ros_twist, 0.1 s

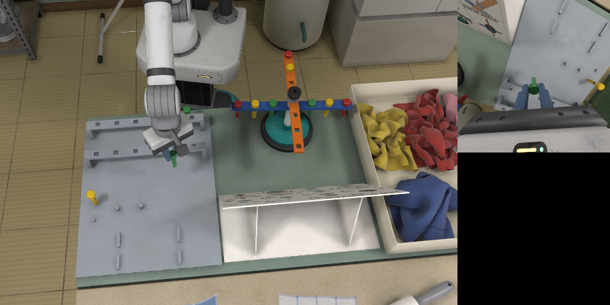R 584 101 175, 0 0 -100, 65 -76 0, 21. Camera 1157 313 1208, -50 -6 -87, -13 99 1

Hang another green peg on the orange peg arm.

twist: {linear: {x: -0.153, y: 0.162, z: 0.058}, angular: {x: 0.00, y: -0.03, z: -0.18}}
gripper: {position: 0.000}
